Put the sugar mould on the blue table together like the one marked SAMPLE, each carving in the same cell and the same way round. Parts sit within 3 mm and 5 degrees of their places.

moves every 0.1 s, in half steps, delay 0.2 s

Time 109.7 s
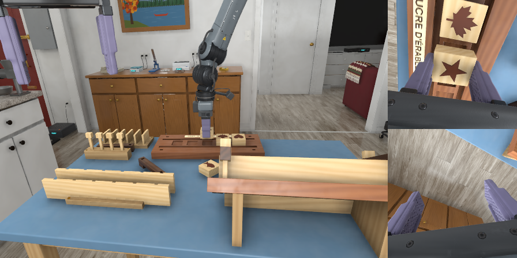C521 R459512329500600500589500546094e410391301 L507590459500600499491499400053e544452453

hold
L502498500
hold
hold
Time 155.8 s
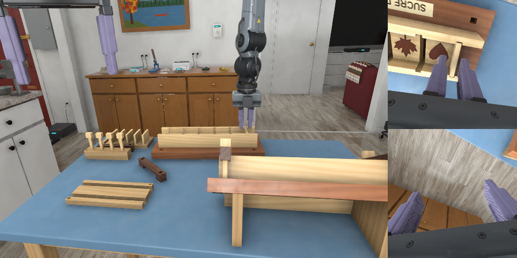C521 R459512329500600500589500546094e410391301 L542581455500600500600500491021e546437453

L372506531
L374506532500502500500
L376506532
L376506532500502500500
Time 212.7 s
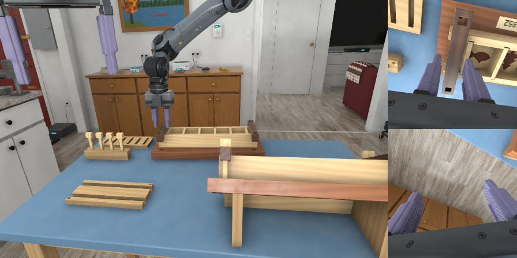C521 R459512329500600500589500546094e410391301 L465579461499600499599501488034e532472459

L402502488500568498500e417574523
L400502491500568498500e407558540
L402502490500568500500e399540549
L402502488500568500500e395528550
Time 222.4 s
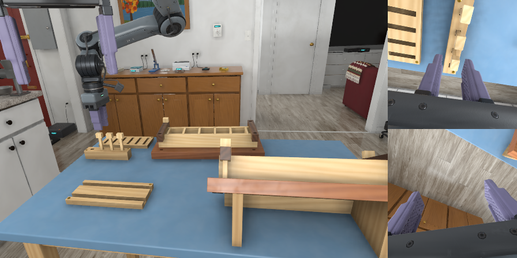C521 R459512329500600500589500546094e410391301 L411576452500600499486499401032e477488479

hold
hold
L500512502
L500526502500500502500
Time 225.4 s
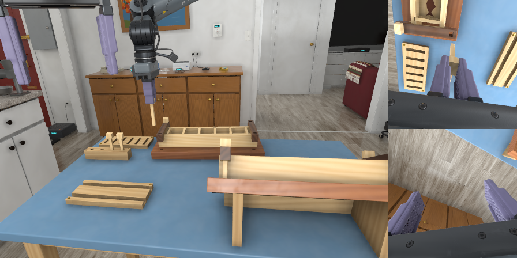C521 R459512329500600500589500546094e410391301 L464553446501600499487499401013e529456472

L627500488
L629500487502498500500
L627500488
L629500487500496500500
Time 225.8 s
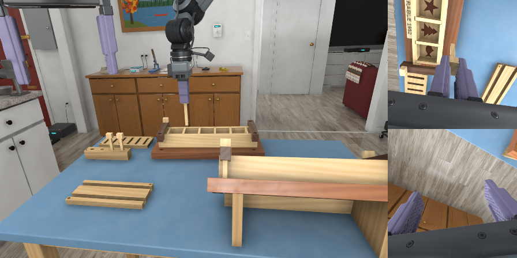C521 R459512329500600500589500546094e410391301 L493553444501600499488499401013e548431448

L627500488e503442446
L628502486
L623502487
L609508489500498500500
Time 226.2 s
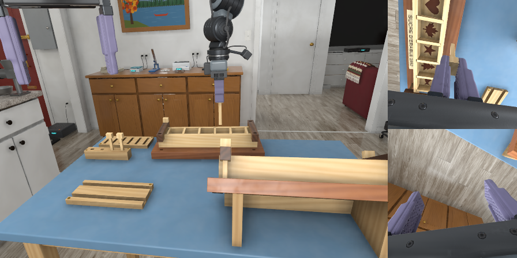C521 R459512329500600500589500547094e410391301 L521553442501600499490500400013e551414435

L586516490
L548524494
L516526498
L502518501
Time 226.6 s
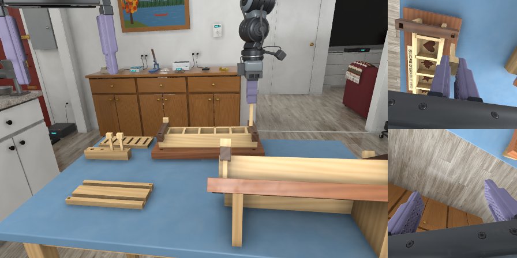C521 R459512329500600500589500547094e410391301 L545555440501600499491500400013e551411432

hold
L500500500
hold
hold
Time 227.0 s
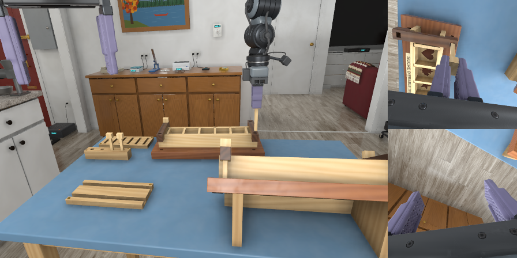C521 R459512329500600500589500546094e410391301 L548559440501600499491500400013e551414434

hold
L500504500
L499508502
L499510502500498502500
L500510502
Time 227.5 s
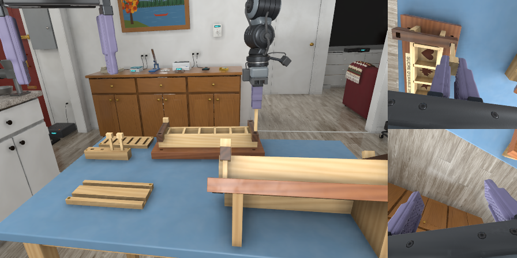C521 R459512329500600500589500546094e410391301 L547560440501600499491499400013e551414434

L502510500
L500512498
hold
hold
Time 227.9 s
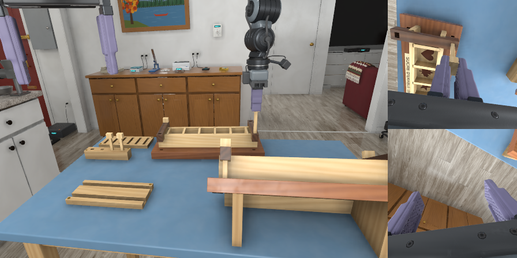C521 R459512329500600500589500546094e410391301 L547562440500600500492500400013e551416436

hold
L500512500
L498528500
L496548501
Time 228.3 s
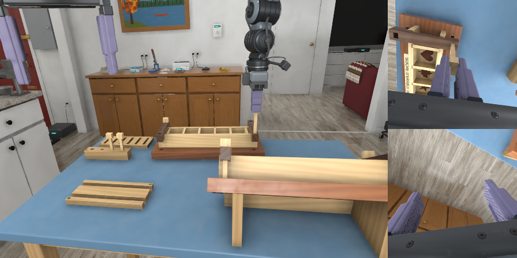C521 R459512329500600500589500546094e410391301 L547563440500600500492500400013e551417436

L498560500
L498552500
L500536500
L502522500
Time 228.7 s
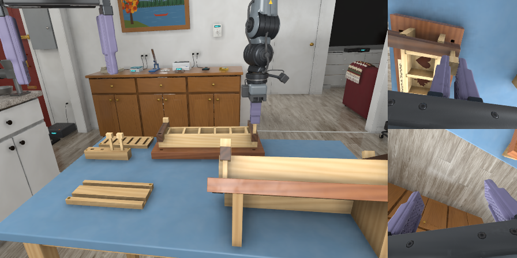C521 R459512329500600500589500546094e410391301 L547574440500600499492499400013e550427443

L500516500
L500516500
L498520500
L500512500
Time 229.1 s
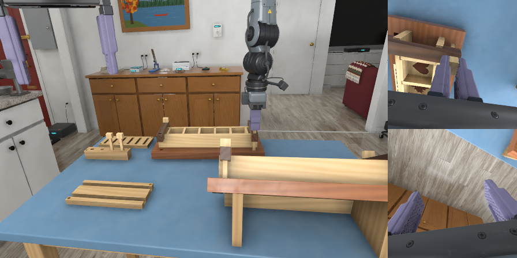C521 R459512329500600500589500546094e410391301 L547579440500600500492500400013e549433447

hold
hold
L500500500500500500513
hold
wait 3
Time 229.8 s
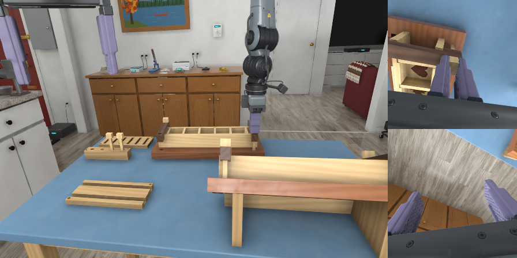C521 R459512329500600500589500546094e410391301 L547581440500600500492500400013e548436449

hold
hold
hold
L500488500
L494476500500502500506
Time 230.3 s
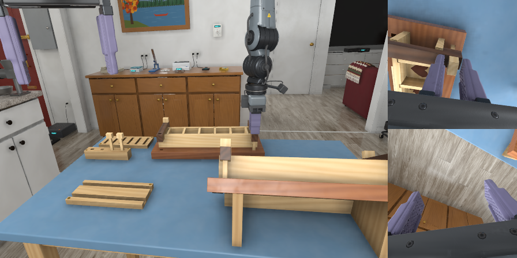C521 R459512329500600500589500546094e410391301 L547581440500600500492500400026e548436449

L474470503
L444470506
L411484508
L385498511500502500500
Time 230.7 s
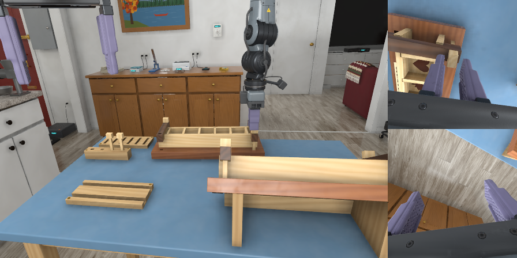C521 R459512329500600500589500546094e410391301 L545577440500600500491500400026e550431446

L371504513
L373504512500502500500
L373504512
L371504511500502500500
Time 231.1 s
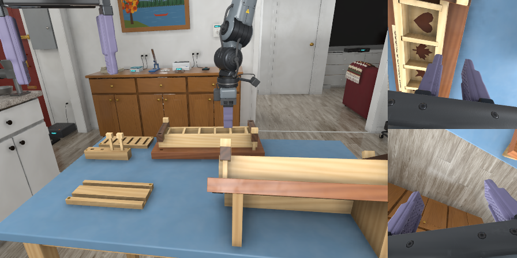C521 R459512329500600500589500546094e410391301 L521575442500600500490500401032e549434448

L371502511
L372502510500502500500
L371504513e430574574
L371504513498502500500e411574579
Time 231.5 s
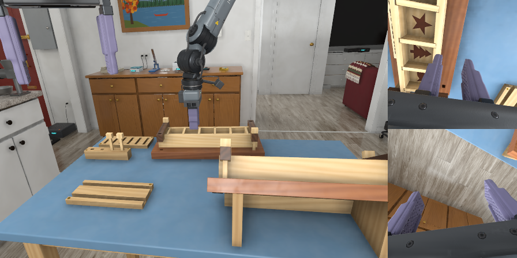C521 R459512329500600500589500546094e410391301 L493575444501600500489500401032e542447459

L373504512e397572574
L375504512500502500500e395576556
L373504512e389574543
L377504511500502500500
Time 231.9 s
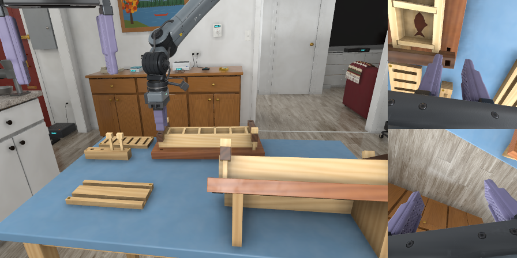C521 R459512329500600500589500546094e410391301 L465576446500600499488500401032e523463474

L393502509
L413502506500502500500
L441500505
L466500503
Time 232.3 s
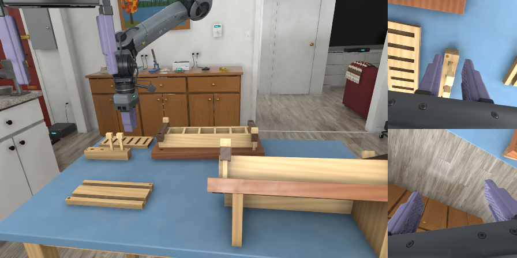C521 R459512329500600500589500546094e410391301 L438577448500600500486500401032e499476482

L486500502
hold
hold
L502514500
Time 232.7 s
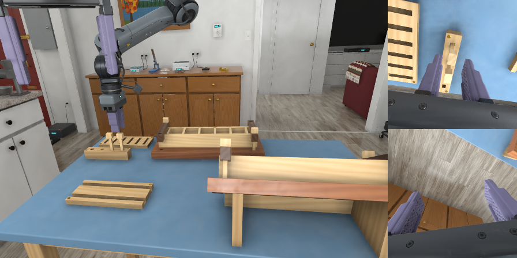C521 R459512329500600500589500546094e410391301 L429577448500600500486500401032e489479483

L502526500500502502500
L500530500
L500528502500500500468
L498518500
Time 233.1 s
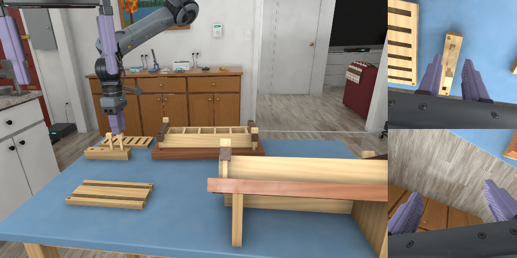C521 R459512329500600500589500546094e410391301 L429580448499600500485500401032e490480483

L500508498
hold
hold
hold
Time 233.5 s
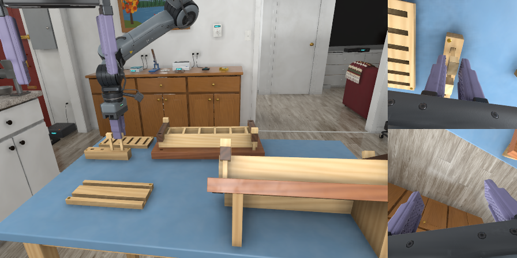C521 R459512329500600500589500546094e410391301 L429584448499600500485500401015e489482482

hold
L500486500
L502468500
L502440501
L508418500
